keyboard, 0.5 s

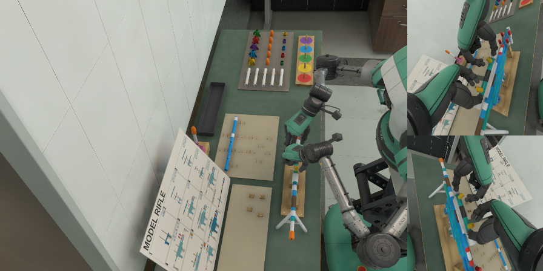R 221 1176 984, 0 100 0, -84 0 -55, 29, tips 15 25 124, 24 69 125, 6 69 125, -10 40 67, -21 39 60. L 201 1176 886, 0 100 0, 55 0 -83, 29, tips 15 -25 124, 24 -69 125, 6 -69 125, -10 -40 66, -21 -39 60. Base. Camera 2188, -9 74 67, 99 12 0

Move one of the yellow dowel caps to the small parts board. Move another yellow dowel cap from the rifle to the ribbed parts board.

R> f9 x12 thumb 0 4 0 index 0 -7 0 middle 0 -7 0 L> f8 w1 x12 thumb 0 -5 0 index 0 7 0 middle 0 7 0
